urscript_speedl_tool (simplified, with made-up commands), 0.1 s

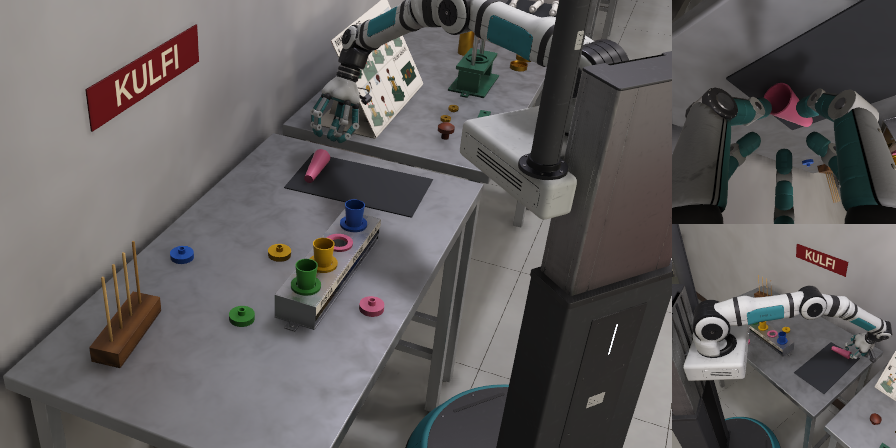R 23 1036 2005, -27 87 -41, -17 -46 -87, 49, tips 0 -33 146, 31 -10 146, 19 26 146, -19 26 146, -31 -10 146. Base. Camera 1123, 2 55 84, 100 -4 0

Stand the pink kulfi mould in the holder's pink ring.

speedl(in_tool([0.005, 0.029, 0.157, 0.00, 0.00, 0.00]), a=5)
rq_move(176)
set_thumb([0.000, 0.000, 0.000])
set_index([0.000, 0.000, 0.000])
set_middle([0.000, 0.000, 0.000])
set_ring([0.000, 0.000, 0.000])
set_little([0.000, 0.000, 0.000])
set_base([0.000, 0.000, 0.00])
